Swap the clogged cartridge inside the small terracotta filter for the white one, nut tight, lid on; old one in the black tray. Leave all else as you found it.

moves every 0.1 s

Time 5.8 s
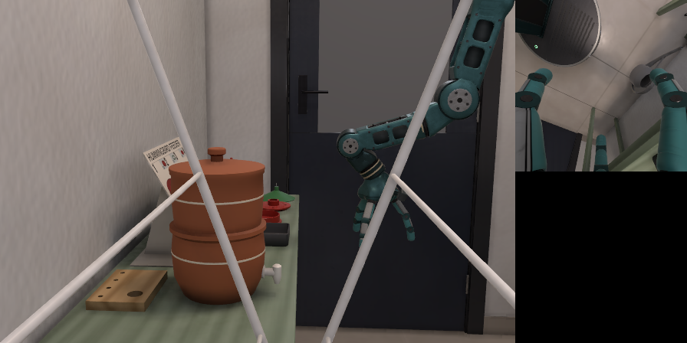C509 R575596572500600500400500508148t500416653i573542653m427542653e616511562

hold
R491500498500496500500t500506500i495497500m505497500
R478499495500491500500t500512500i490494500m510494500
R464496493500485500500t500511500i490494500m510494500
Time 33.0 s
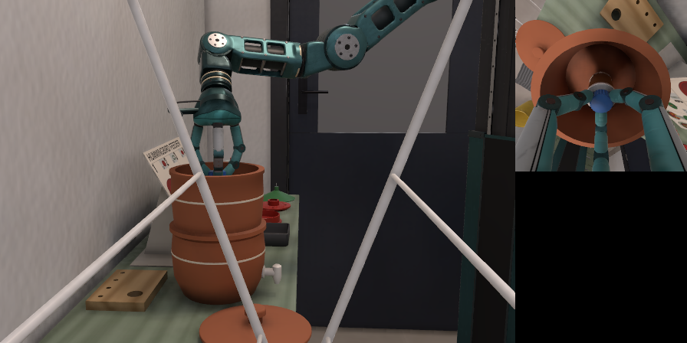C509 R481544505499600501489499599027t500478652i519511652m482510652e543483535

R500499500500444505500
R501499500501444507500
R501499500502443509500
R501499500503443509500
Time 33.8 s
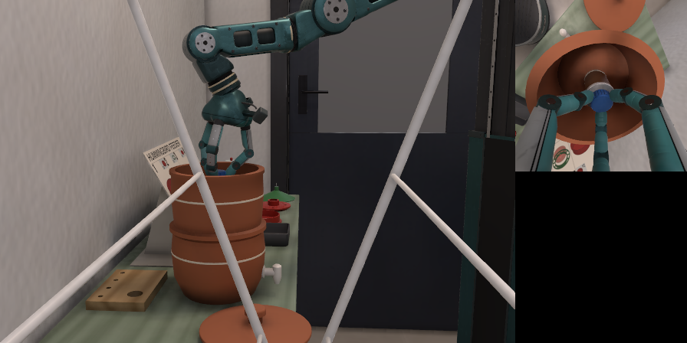C509 R481543506482598493405481476027t500479651i520511652m481511653e535466524

R499499499511444502500t500509496i484491492m517491491
R499499498511444500500
R499500498510444498500
R499500498509444496500
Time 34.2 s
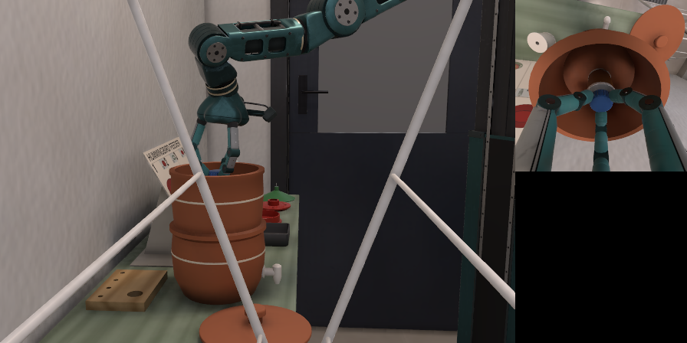C509 R480543505490599495465492407027t500478651i519511651m481511653e538468518

R499499498509443494500
R500499498507443495500
R500499499505443496500
R501499499502443499500
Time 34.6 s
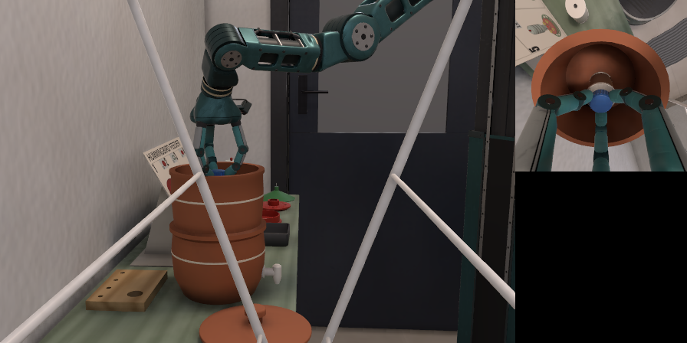C509 R480543505502600500548499412027t500478652i519511651m482511652e546479518

R501499500501443501500
R501499500500443501500
R501499500500443501500
R501499500499443501500
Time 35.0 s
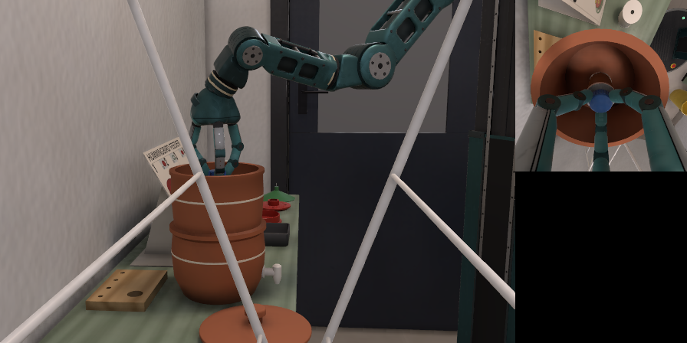C509 R480543505502600501595498468027t500477652i519511651m482511652e556493525

R501499500499447502500
R500499500499467502500
hold
R500499500499498501500
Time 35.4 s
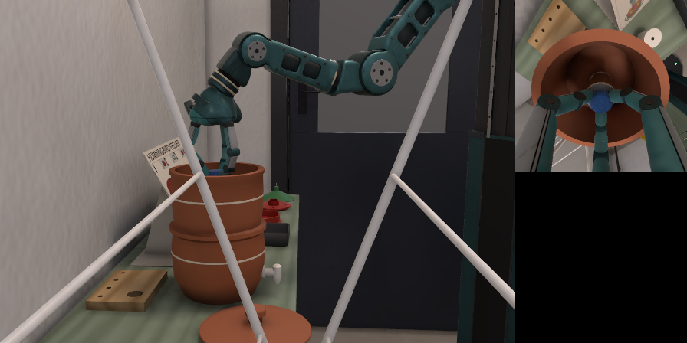C509 R480543505501600501598499518027t500478652i519511651m482511652e559496530

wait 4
R500498500
hold
hold
Rt500506498i493496497m508495496
R500498500500501500500t500499500i499500500m501500500
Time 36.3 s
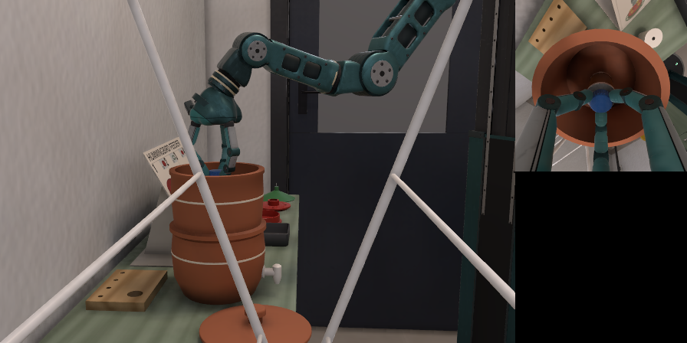C509 R480543505500600500598500518027t500478652i519511652m482511652e559497530

Ri501500500m499500500
R501499501500504500500t500498500i501501500m499501500
R501500501500524500500t500498500m499501500
R501500500500545500500t500497500i502501500m498501500
